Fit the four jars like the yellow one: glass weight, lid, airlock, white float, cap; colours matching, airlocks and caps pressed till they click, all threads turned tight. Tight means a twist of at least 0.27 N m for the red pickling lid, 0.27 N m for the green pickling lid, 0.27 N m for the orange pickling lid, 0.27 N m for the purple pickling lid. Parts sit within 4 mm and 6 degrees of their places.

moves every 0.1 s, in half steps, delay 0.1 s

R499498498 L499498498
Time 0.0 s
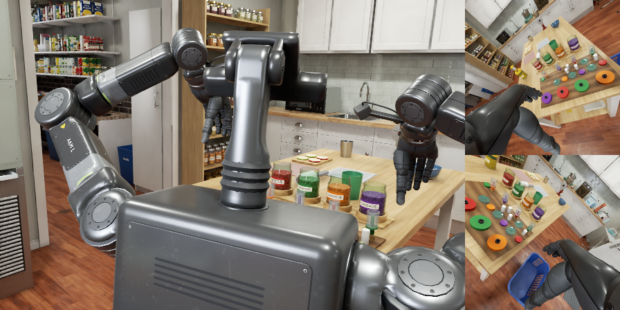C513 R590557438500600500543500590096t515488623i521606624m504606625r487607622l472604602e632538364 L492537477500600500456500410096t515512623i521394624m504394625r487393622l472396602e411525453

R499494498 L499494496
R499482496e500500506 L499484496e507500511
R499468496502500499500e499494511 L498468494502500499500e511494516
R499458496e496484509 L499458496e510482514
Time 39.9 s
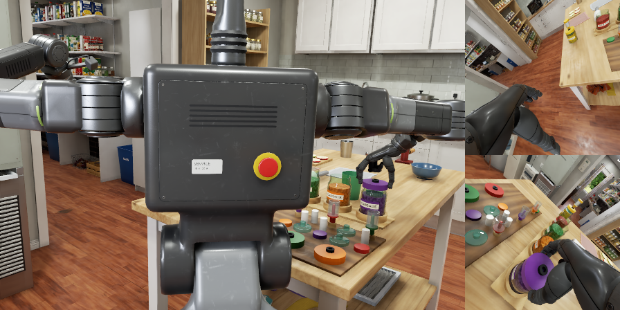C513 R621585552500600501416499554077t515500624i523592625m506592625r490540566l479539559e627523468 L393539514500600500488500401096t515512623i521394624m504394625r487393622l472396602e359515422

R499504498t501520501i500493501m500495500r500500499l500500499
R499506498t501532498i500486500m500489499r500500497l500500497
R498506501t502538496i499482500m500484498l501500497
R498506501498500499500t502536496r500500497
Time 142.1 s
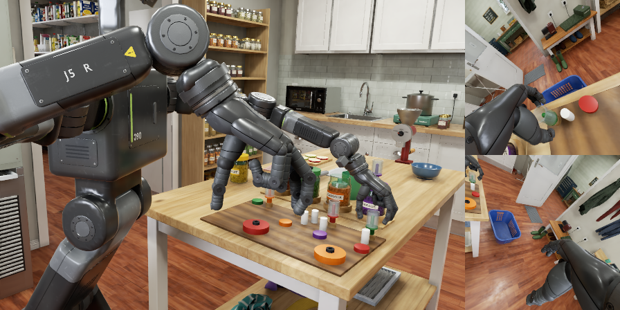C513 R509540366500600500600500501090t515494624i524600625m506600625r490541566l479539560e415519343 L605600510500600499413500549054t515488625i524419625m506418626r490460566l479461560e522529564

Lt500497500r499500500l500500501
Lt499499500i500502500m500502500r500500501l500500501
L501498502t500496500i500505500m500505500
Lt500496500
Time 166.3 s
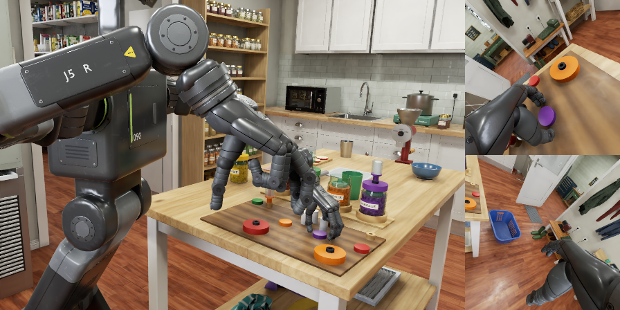C513 R509540366500600500600500501090t515494624i524600625m506600625r490541566l479539560e415519343 L569613511500600500425500567056t515488624i524418625m507417625r490460566l479461559e508533585

L498502501
Lm499500500
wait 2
L499498502t501495500i499505500m500504500
Lm500505500
Li500505500
Lt500496500i500505500m500505500
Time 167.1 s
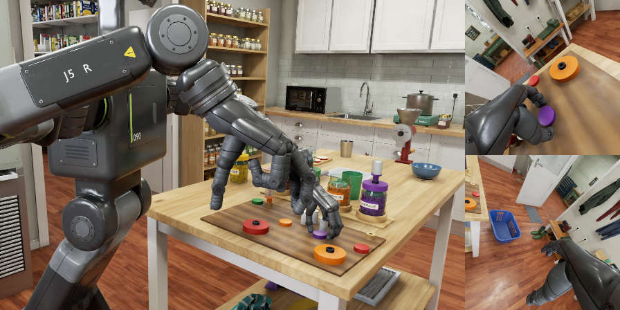C513 R509540366500600500600500501090t515494624i524600625m506600625r490541566l479539560e415519343 L568613511500600500425500567047t515485624i524423625m506422625r490460566l479461559e508533586

Lt500496500m500505500
Lt500496500i500504500m500505500
Lt500496500i500504500m500505500
Lt500496500i500504500m500505500
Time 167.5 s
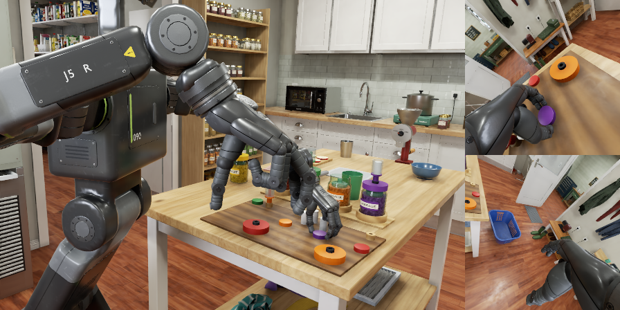C513 R509540366500600500600500501090t515494624i524600625m506600625r490541566l479539560e415519343 L568613511500600500425500567039t515482625i524427625m506427625r490460566l479461559e508533586

Lt500500499i500499500m500505500
Lm500502500
Lt500493499i500502500
Lt501488499i499505500m500503499r500500497l500500498
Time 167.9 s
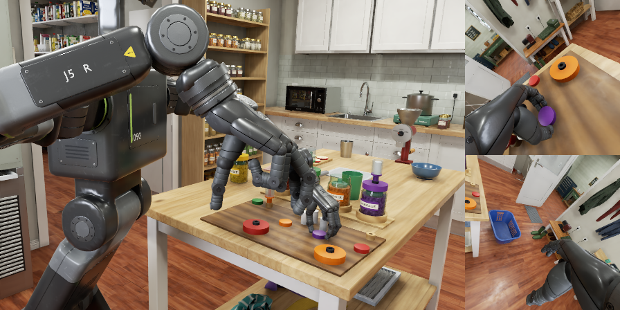C513 R509540366500600500600500501090t515494624i524600625m506600625r490541566l479539560e415519343 L568613511500600500425500567038t515482624i524427625m506430625r490460566l479461559e508533586

Lt500491500i500504500m500502499l501500497
Lt500493499r500500497
L500494500t500491499i500505499m500504499r500500497l501499498
L501470502500498500500t500490498i499505499m500505498r500500497l500500498
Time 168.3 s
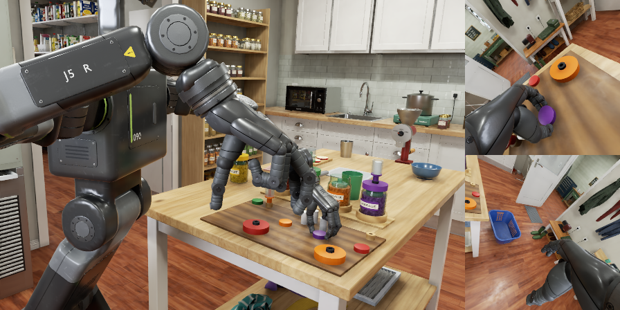C513 R509540366500600500600500501090t515494624i524600625m506600625r490541566l479539560e415519343 L568613511500600500425500567035t515479624i524428626m506430625r490460562l479460556e508533586

L505438505500496500500t501489498i499507499m500506498l500500498
L519410516500490500500r500500497l500500498
L535394528500486500500t501488498l500499498
L553398544500480500500r500499497l500499498
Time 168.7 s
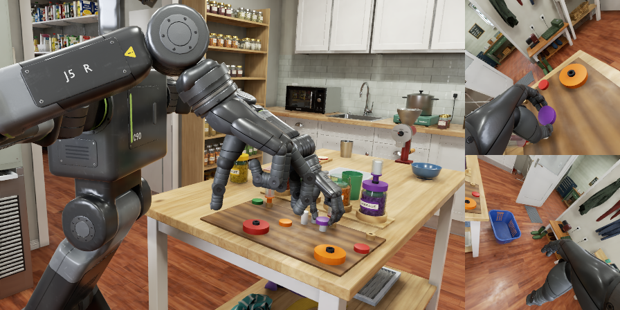C513 R509540366500600500600500501090t515494624i524600625m506600625r490541566l479539560e415519343 L571600513500600500422500563035t515479624i524428626m506430625r490460559l479460554e507529588

L567410556500478500500l500499498
L577422562500476500500m500506499e507468496
L579426563500476500500i499507498r499499499l500499499
L581426563500474500500t501487497m500506498
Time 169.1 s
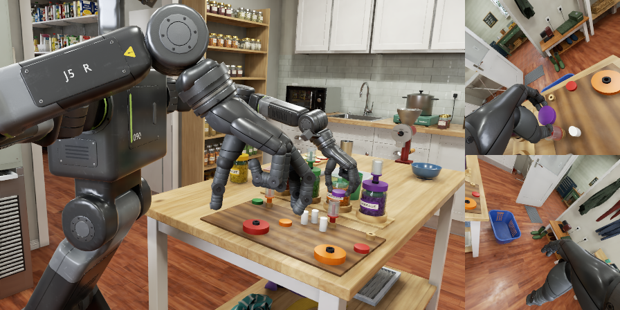C513 R509540366500600500600500501090t515494624i524600625m506600625r490541566l479539560e415519343 L585582524500600500413500550035t515479624i524429626m506430625r490459557l478459552e507522589

L580426565502474499500r500498499
L579426563502476499500m500506498
L579426563500476500500t501486497i499507499r500499499
L579426563500476500500t501485497i499508499m500507498
